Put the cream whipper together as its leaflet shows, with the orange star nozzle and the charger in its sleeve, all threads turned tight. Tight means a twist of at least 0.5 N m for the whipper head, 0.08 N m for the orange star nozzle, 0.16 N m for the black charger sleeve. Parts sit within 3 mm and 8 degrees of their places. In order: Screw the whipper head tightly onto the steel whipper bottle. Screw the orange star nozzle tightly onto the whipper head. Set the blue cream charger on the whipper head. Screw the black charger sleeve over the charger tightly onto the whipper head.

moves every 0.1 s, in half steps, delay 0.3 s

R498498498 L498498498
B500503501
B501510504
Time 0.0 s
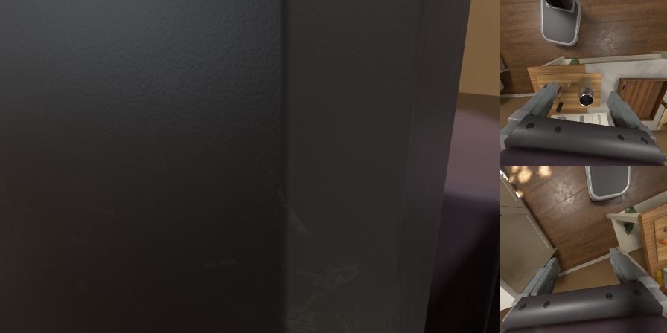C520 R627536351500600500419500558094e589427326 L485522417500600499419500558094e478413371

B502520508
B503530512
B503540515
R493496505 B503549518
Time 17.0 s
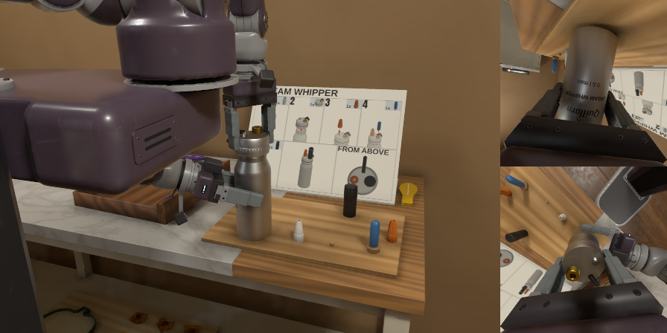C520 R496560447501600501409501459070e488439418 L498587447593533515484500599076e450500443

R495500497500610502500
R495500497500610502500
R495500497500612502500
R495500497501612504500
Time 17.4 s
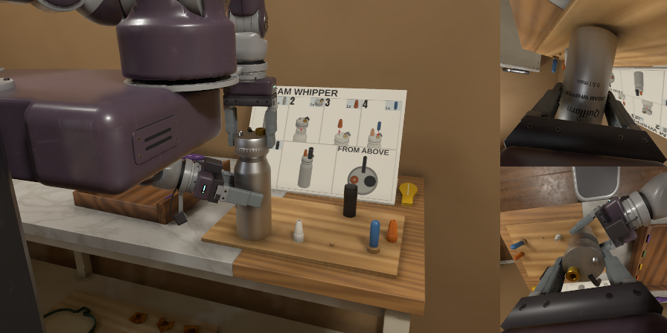C520 R496560447501600501412501548070e487439418 L498587447593533515484500599076e450500443

R495500497501612504500
R496500499502610502500
R496500499502610502500
R496500499502612502500
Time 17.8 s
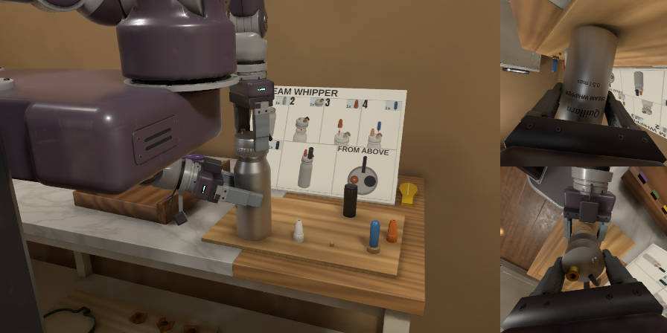C520 R496560447501600500466500594070e488439418 L498587447593533515484500599076e450500443

R496500499502612502500
R496500499502612500500
R496500501500610500500
R496500501500606500500
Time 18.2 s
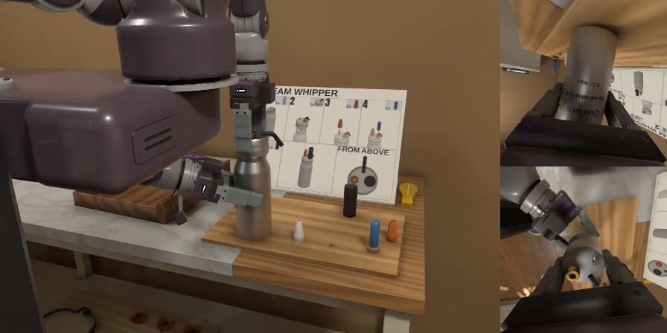C520 R496560446500600500545500589070e488440418 L498587447593533515484500599076e450500443

R496500499502584500500
R496500499502556500500
R498500498500528500500
R498500500500510500500
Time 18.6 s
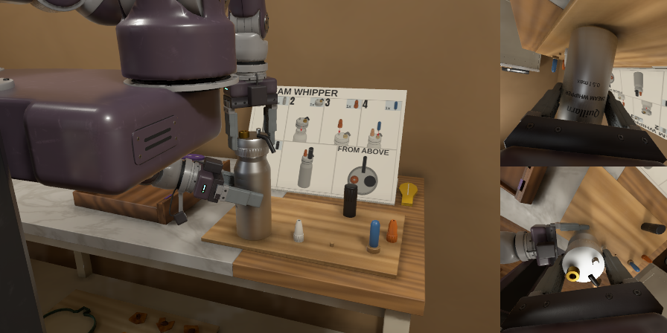C520 R496561447500600500596500528070e488440419 L498587447593534515484501599076e450499443

hold
hold
R496500499500498500515
hold
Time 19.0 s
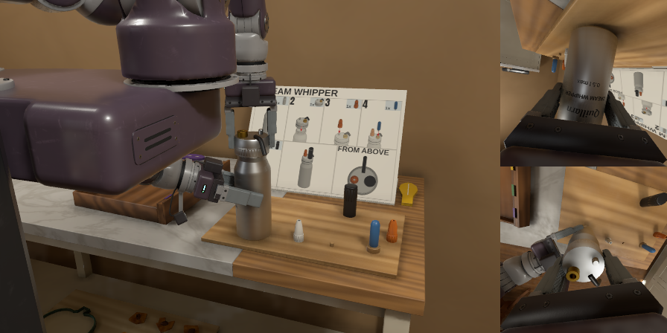C520 R496561447500600500600500502070e488440418 L498587447593534515484500599076e450499443

hold
hold
R498488500
R500474500
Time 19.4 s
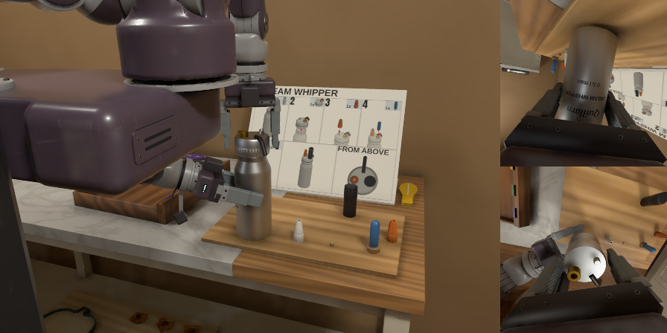C520 R495561446500600500600500502085e488440419 L498587447593534515484500599076e450499443

R500462498500496500500
R498458498500488500500
R498466498500470500500
R498482498500446500500
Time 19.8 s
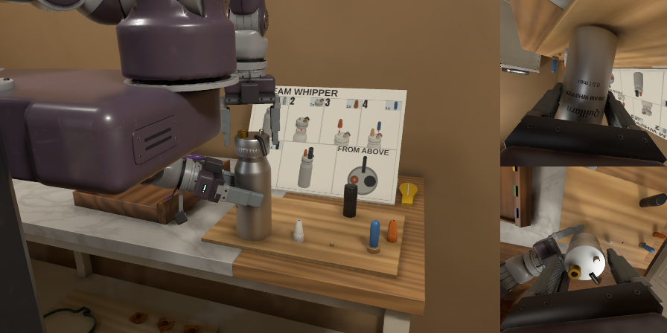C520 R495559447500600500600500502085e487438417 L498587447593534515484500599076e450499443

R498494500500422498500
R498498500500402498500
R498500498500392500500
R498500498500390500500
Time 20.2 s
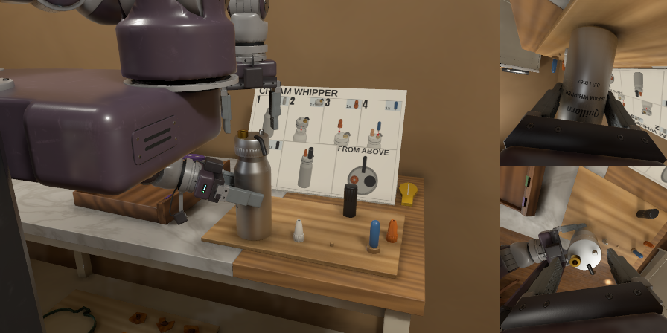C520 R495552446500600500595500532085e486434413 L498587447593534515484500599076e450499443

R498498498500390500500
R498498498500388498500
R498498498500388498500
R498498498500390500500
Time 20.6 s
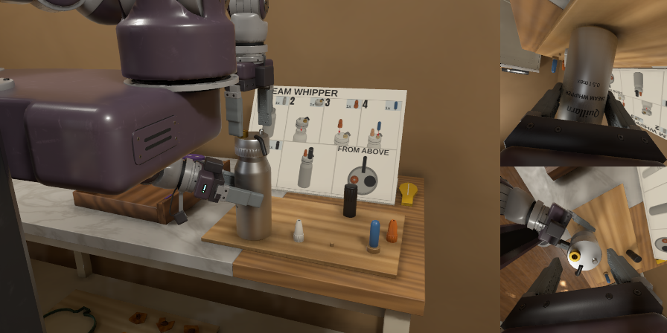C520 R495552447500600501553499585085e486434413 L498587447593534515484500599076e450499443

R498498498498390500500
R498498498500390498500
R498498500500390498500
R498498498500388498500
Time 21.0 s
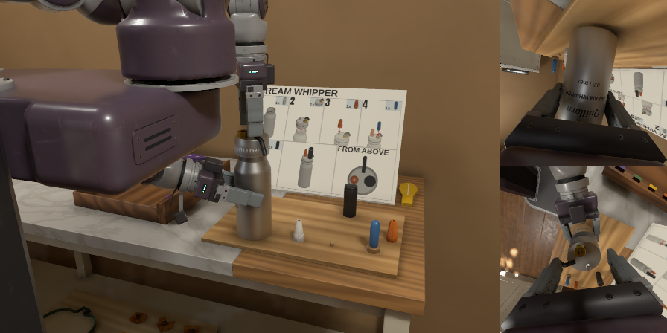C520 R495552447500600501473499596085e486434413 L498587447593534515484500599076e450499443

R498498498500388500500
R498498498500388500500
R498498498500390498500
R498500498500390498500
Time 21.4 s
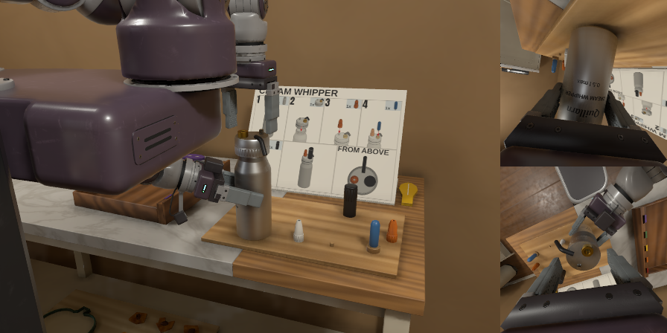C520 R495552447501600500411500546085e486434413 L498587447593534515484500599076e450499443

R498500498500396498500
R498498498500410498500
R498506498500432500500
R498522498500460500500
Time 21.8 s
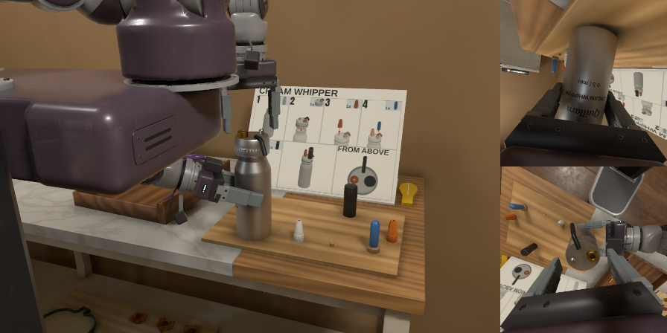C520 R495552447500600501406500466085e486434413 L498587447593534515484500599076e450499443

R498536498500480500500
R498540498
R498530498
R498512498
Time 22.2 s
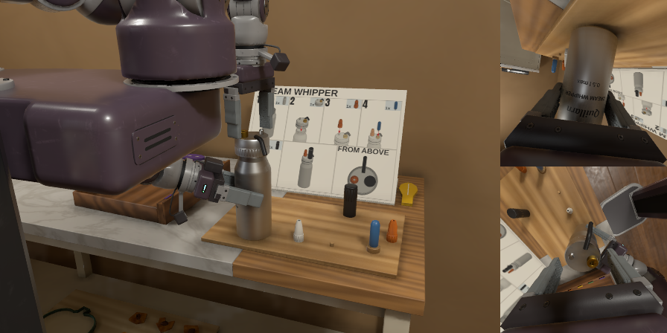C520 R495554447500600500435500424085e487435415 L498587447593534515484500599076e450499443

hold
hold
R498498498500500498460
R498498498500500498460
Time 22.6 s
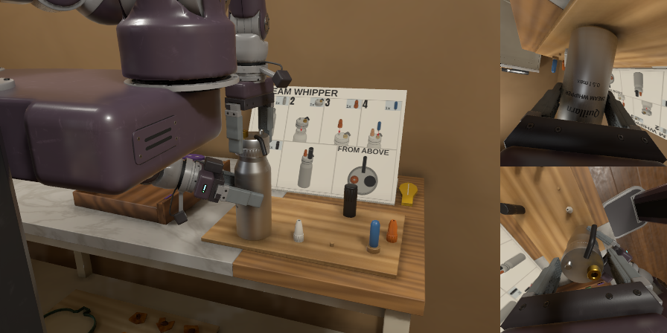C520 R495561447500600500438500422085e488440418 L498587447593534515484500599076e450499443

R498498498500500500460
R497498496500500500490
R497498496500514500490
R497500496500536500490
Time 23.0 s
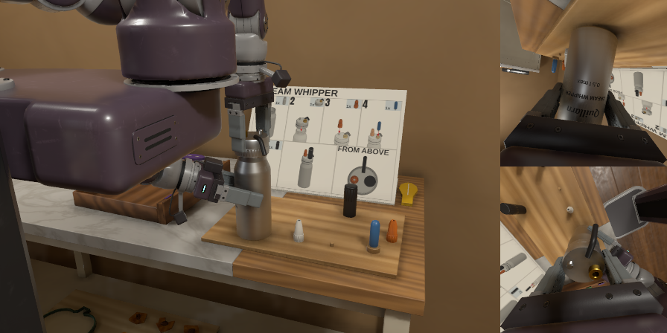C520 R495561447501600501438501422069e487440418 L498587447593534515484500599076e450499443

R498500498500564500500
R497500496500590502500
R497500496500604502500
R497500496500608502500
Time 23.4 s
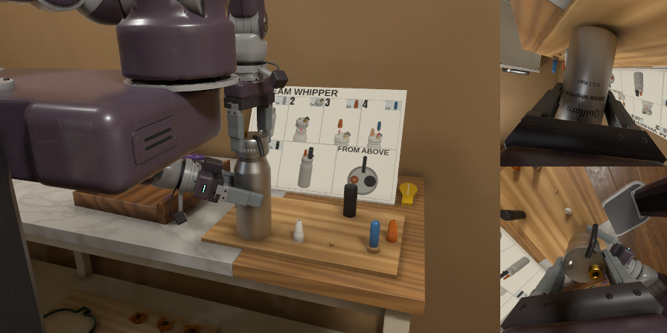C520 R495561447501600501428501430069e487440418 L498587447593534515484500599076e450499443

R497500496500608502500
R497500496500610502500
R495500497500610502500
R495500497500610502500
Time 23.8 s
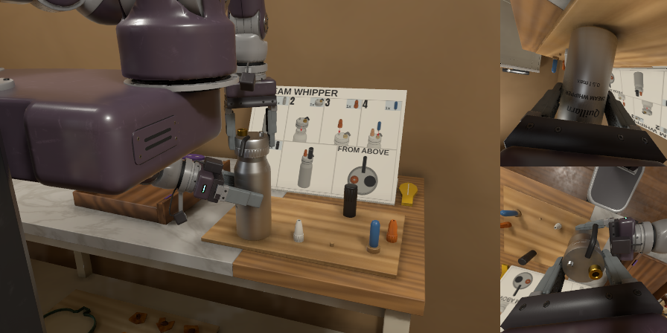C520 R496561447501600501400501504069e487440418 L498587447593534515484500599076e450499443

R495500497501608504500
R495500497501608504500
R496500499501610504500
R496500499502610502500
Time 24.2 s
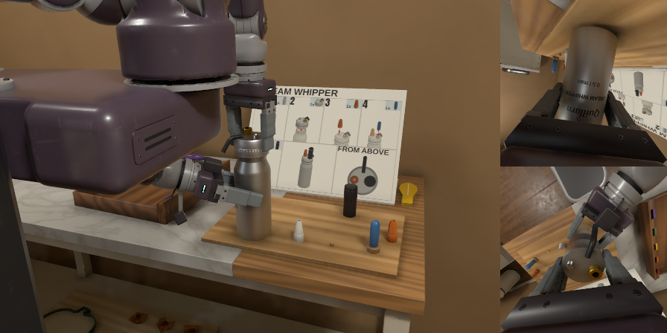C520 R496561447502600500434501575069e487440418 L498587447593534515484500599076e450499443

R496500499502610502500
R496500499502610502500
R498500498502608502500
R498500498502608500500
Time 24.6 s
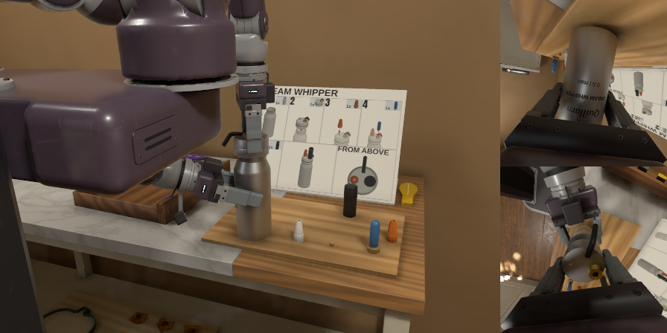C520 R496561447501600500499500600069e488440419 L498587447593534515484500599076e450499443

R496500499502610500500
R496500499502610500500
R498500500502594500500
R498500500500568500500
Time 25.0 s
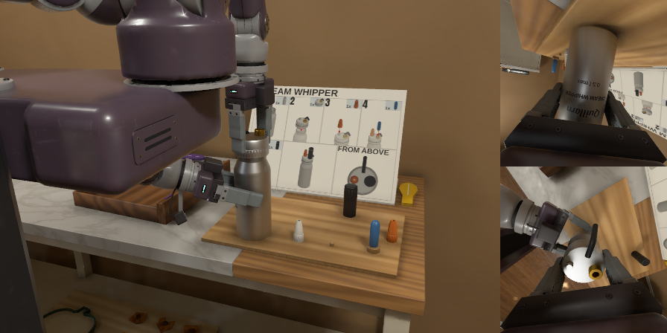C520 R496561446500600500571500570069e488440418 L498587447593534515484500599076e450499443

R498500498500542500500
hold
R498498498
hold
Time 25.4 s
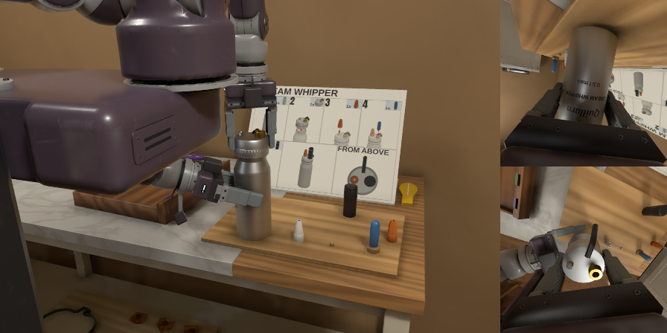C520 R495561447500600500599500510069e488440418 L498587447593534515484500599076e450499443

R498498498500500500500
hold
hold
R498498498500500500515
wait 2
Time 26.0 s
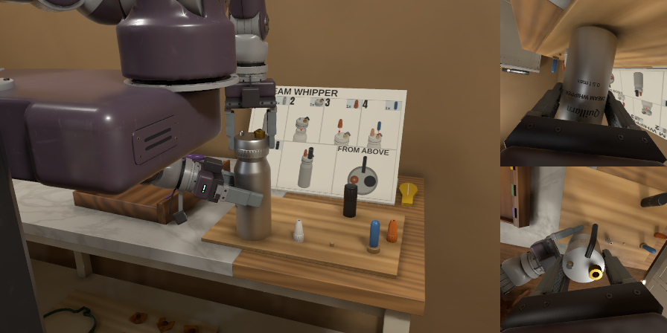C520 R496561447500600500600500502069e488440418 L498587447593534515484500599076e450499443

hold
R498490500
R498474500
R498462498500496500500
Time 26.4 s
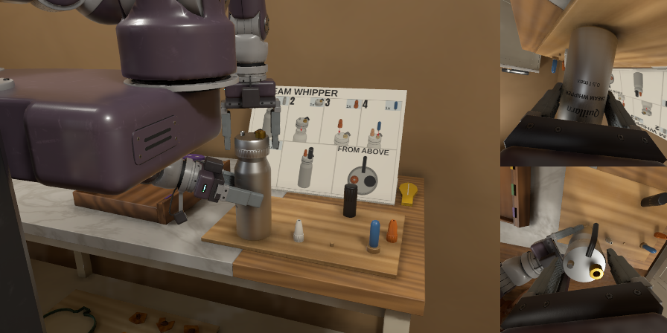C520 R495561446500600500600500502084e488440418 L498587447593535515484500599076e450499443

R498458498500490500500
R498468498500470500500
R498482498500444498500
R498494498500422498500
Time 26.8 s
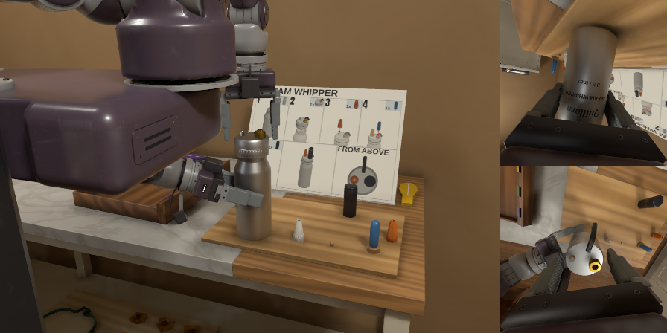C520 R495555447500600500600500506084e487436414 L498587447593535515484500599076e450499443

R498498500500404500500
R500500498500392500500
R500498498500388498500
R498498498500390498500
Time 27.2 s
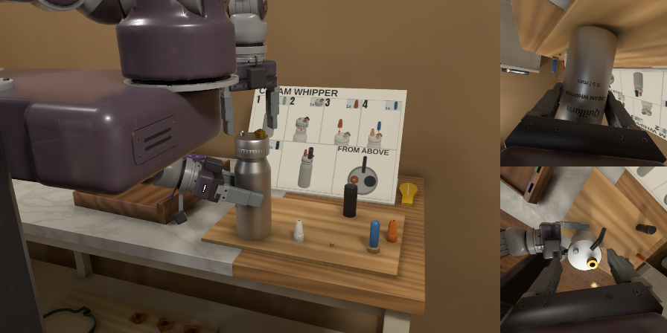C520 R495553447501600500588499548084e486434413 L498587447593535515484500599076e450499443

R496498499498390500500
R498498498498390500500
R498498498500390500500
R498498498500388500500
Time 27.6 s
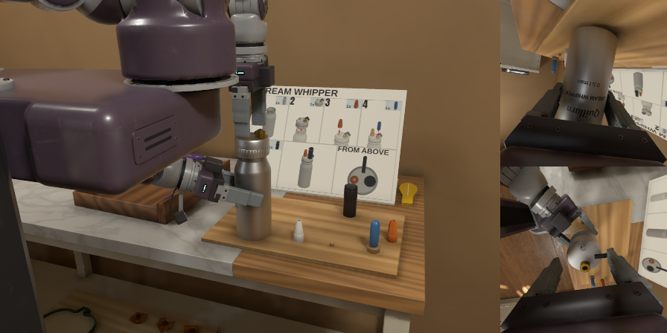C520 R495553447500600500515500599084e486434413 L498587447593535515484500599076e450499443

R498498498500388498500
R498498500500390498500
R498500498500390500500
R500500498500390500500
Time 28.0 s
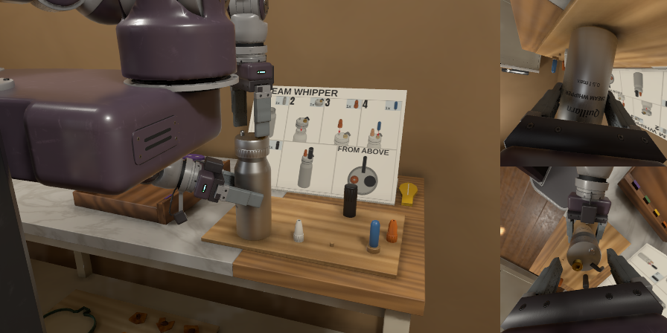C520 R495552446500600500446500584084e486434413 L498587447593535515484500599076e450499443

R500498498500390498500
R498498498500390498500
R496498499500390500500
R498498498500388500500
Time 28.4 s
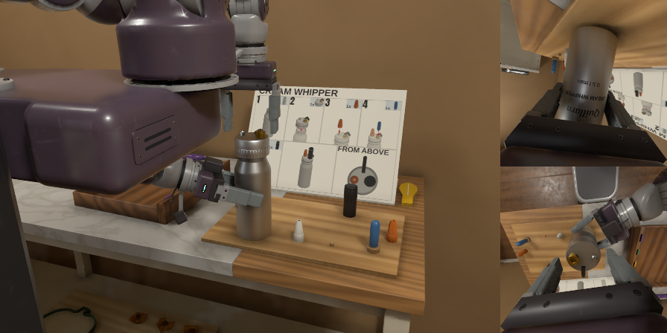C520 R496553447500600500400500507084e486434413 L498587447593535515484500599076e450499443

R500498498500388498500
R498498498500390498500
R498498498500390498500
R498498500500390498500
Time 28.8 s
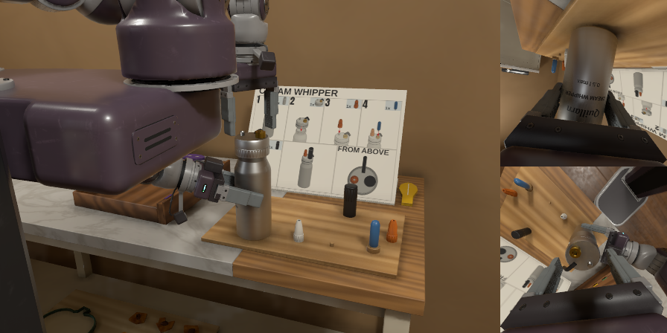C520 R495553447500600500420500440084e487434413 L498587447593535515484500599076e450499443

R498498498500390500500
R498498498500398500500
R498498498500410498500
R498508498500432498500
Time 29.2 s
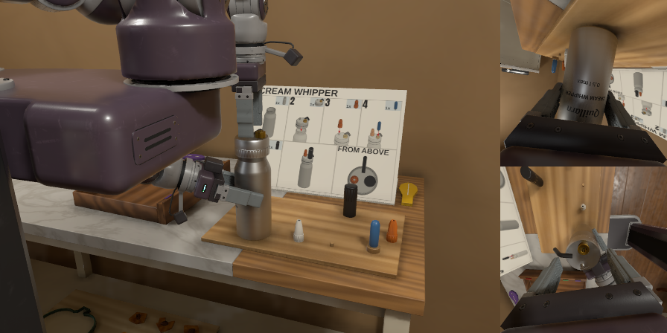C520 R495553447500600500490500400084e486434413 L498587447593535515484500599076e450499443

R498522498500458500500
R500534500500480500500
R500540500
R497532496
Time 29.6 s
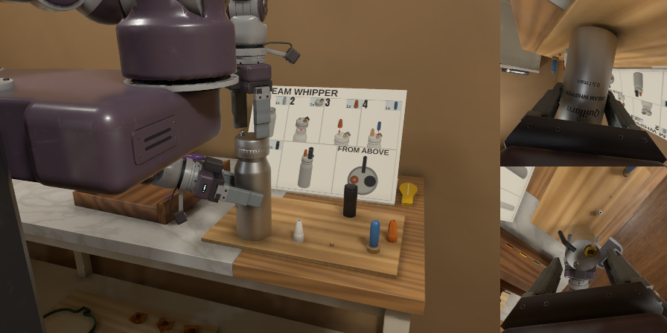C520 R495554446501600500547500412084e486435414 L498587447593535515484500599076e450499443

hold
hold
hold
R498498500502500500460
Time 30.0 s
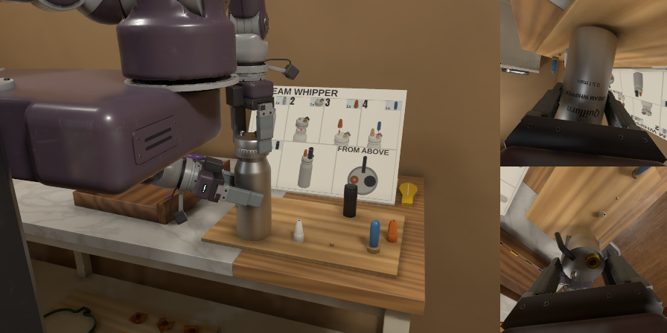C520 R496561447500600500552499415084e488440418 L498587447593535515484500599076e450499443

R498498500502500500460
R498498498500500500460
R498498498500500500490
R498500498500514500490
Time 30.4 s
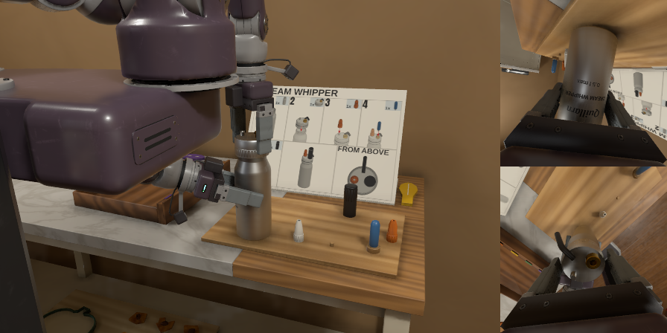C520 R495561447501600501552500415070e488440418 L498587447593535515484500599076e450499443

R498500498500538500490
R498500498500564500500
R498500498500590500500
R498500498500604502500
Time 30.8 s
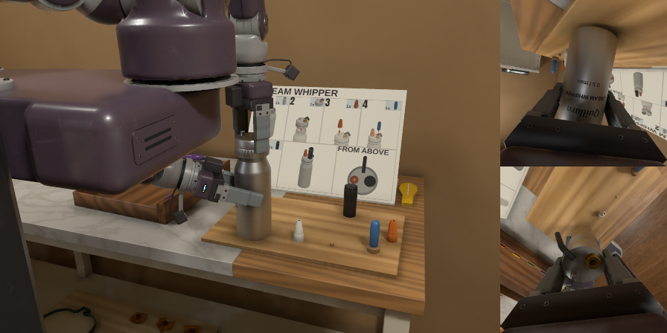C520 R495561447500600501545500411070e488440418 L498587447593535515484500599076e450499443

R497500496500608502500
R499500496500608502500
R497500496500610500500
R497500496500610500500
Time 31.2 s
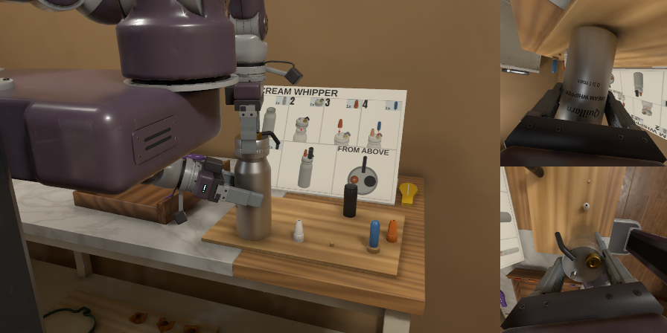C520 R495561447500600500480500402070e487440418 L498587447593535515484500599076e450499443

R497500496500608502500
R497500496500608502500
R497500496498610502500
R497500496498610502500
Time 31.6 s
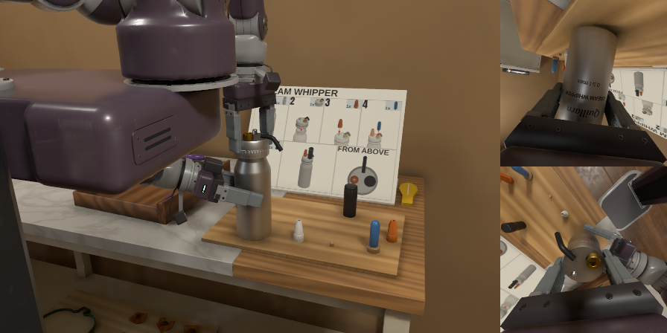C520 R495561447501600501411501455070e487440418 L498587447593534515484500599076e450499443

R497500494500608502500
R495500495500608502500
R495500495500610502500
R495500497501610504500
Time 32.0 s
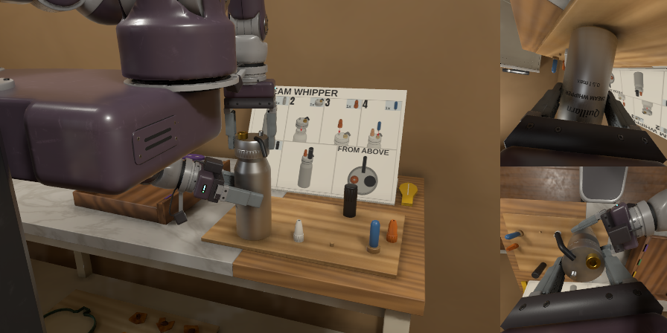C520 R496561447501600501403501524070e487441418 L498587447593534515484500599076e450499443

R495500497501610504500
R495500497502608502500
R495500497502610502500
R496500499502610502500
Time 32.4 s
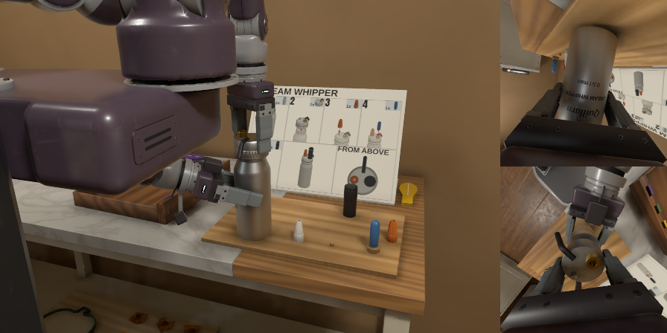C520 R496562447501600500451501587070e487441418 L498587447593534515484500599076e450499443

R496500499502610502500
R496500499502608502500
R496500499502608500500
R496500499502608500500
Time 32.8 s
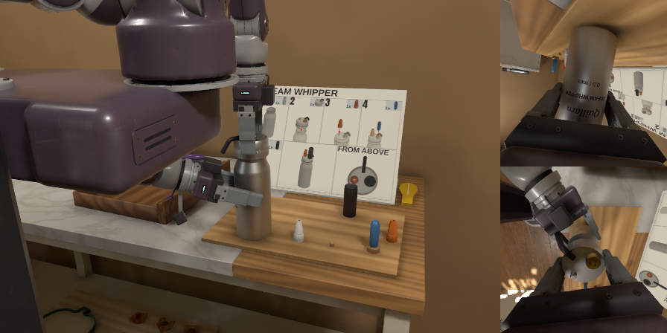C520 R496562447501600500529500596070e488441418 L498587447593534515484500599076e450500443

R496500499502610500500
R498500500502594500500
R498500500500568500500
R498500500500540500500
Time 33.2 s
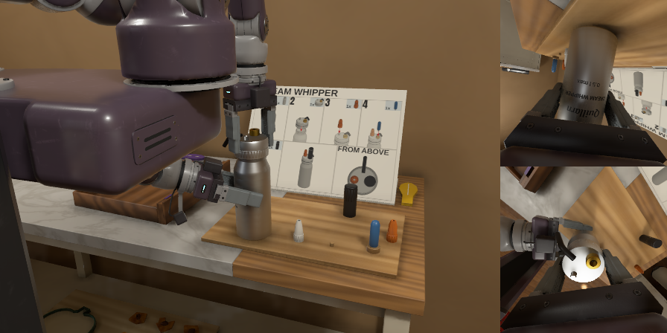C520 R495562446500600500593500536070e488441418 L498587447593534515484500599076e450500443

R498500498500518500500
hold
hold
R498500498500500500515
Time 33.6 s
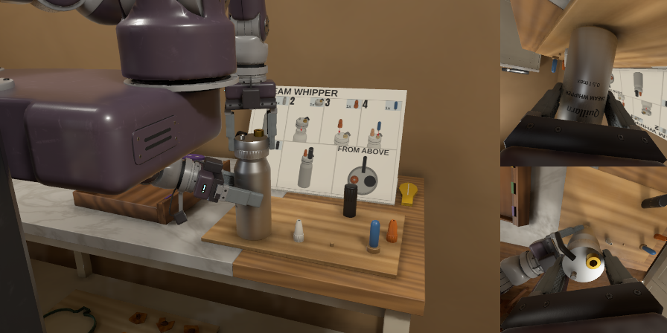C520 R496562447500600500600500503070e488441418 L498587447593534515484501599076e450499443

Re500494512
hold
R496498501
R498494500
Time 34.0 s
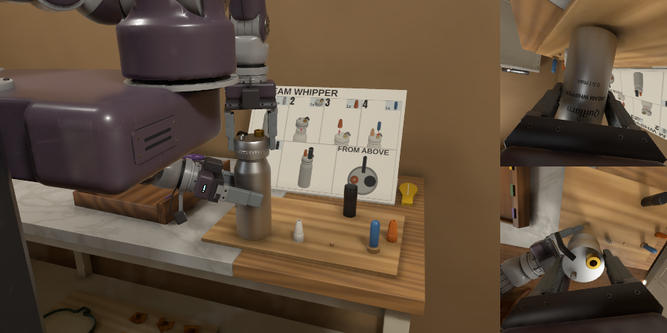C520 R496562446500600500600500502085e488441419 L498587447593535515484500599076e450499443

R498482498
R498466498500498500500
R498458498500492498500
R498460498500482498500
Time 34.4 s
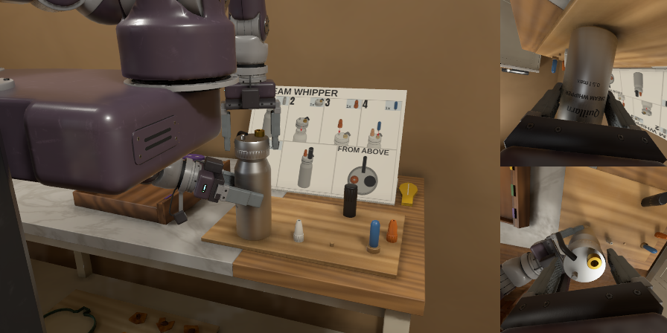C520 R495561447500600500600500502085e488441419 L498587447593534515484500599076e450499443

R498474500500460500500
R498490498500438500500
R500500498500418500500
R498500498500404500500
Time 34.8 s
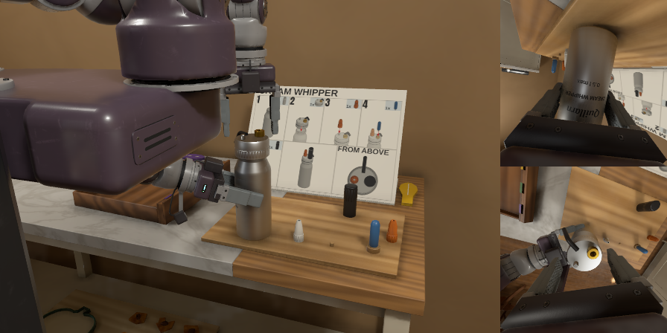C520 R495553447501600500599499512085e487435415 L498587447593534515484500599076e450499443

R498498498500398500500
R498498498500398498500
R498498498500398498500
R498498498500396500500
